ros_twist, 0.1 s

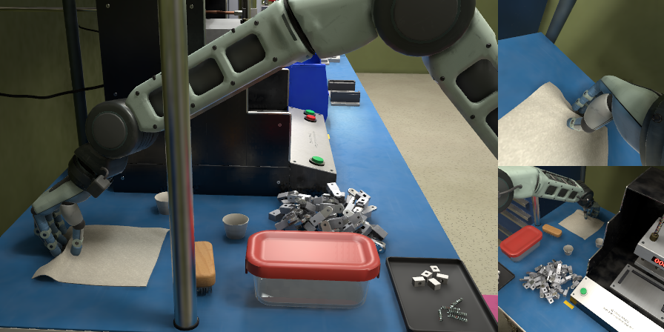R 1046 -51 13, 1 0 -100, 100 0 1, 15, tips 13 16 105, 18 42 105, 3 46 105, -11 43 103, -24 46 92. Camera 721 669 434, 5 -93 -37, -100 -6 0

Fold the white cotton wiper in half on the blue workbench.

twist: {linear: {x: 0.002, y: -0.001, z: 0.010}, angular: {x: 0.00, y: 0.00, z: 0.00}}
gripper: {position: 0.009}
thumb: {thumb_x: 0.000, thumb_y: 0.000, thumb_z: 0.000}
index: {index_x: 0.000, index_y: 0.000, index_z: 0.000}
middle: {middle_x: 0.000, middle_y: -0.015, middle_z: 0.000}
ring: {ring_x: 0.000, ring_y: 0.000, ring_z: 0.000}
little: {little_x: -0.008, little_y: -0.019, little_z: 0.001}
